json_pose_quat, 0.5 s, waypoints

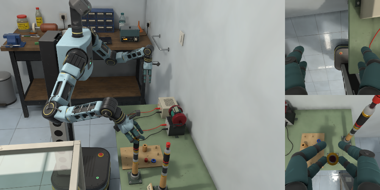R 410 -543 1027, 61 7 -79, 12 -99 0, 23, tips 19 -20 131, 19 19 131, -19 20 131, -19 -19 131. L 497 254 930, 0 0 -100, 0 -100 0, 112, tips 19 66 131, 19 -66 131, -19 -66 131, -19 66 131. Base. Camera 357 -1455 1810, 6 85 -52, 100 -4 5
{"right": {"position": [0.410, -0.543, 1.027], "rotation": [0.020, -0.943, -0.054, -0.326], "gripper": 0.023, "thumb": [0.019, -0.020, 0.131], "index": [0.019, 0.019, 0.131], "middle": [-0.019, 0.020, 0.131], "ring": [-0.019, -0.019, 0.131]}, "left": {"position": [0.497, 0.254, 0.930], "rotation": [0.001, -1.000, 0.000, 0.001], "gripper": 0.112, "thumb": [0.019, 0.066, 0.131], "index": [0.019, -0.066, 0.131], "middle": [-0.019, -0.066, 0.131], "ring": [-0.019, 0.066, 0.131]}, "base": [0.000, 0.000, 0.000]}

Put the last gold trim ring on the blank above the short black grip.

{"right": {"position": [0.381, -0.542, 1.023], "rotation": [0.019, -0.937, -0.051, -0.344], "gripper": 0.035, "thumb": [0.019, -0.026, 0.131], "index": [0.019, 0.025, 0.131], "middle": [-0.019, 0.025, 0.131], "ring": [-0.019, -0.024, 0.131]}, "left": {"rotation": [0.000, -1.000, 0.000, 0.001]}}
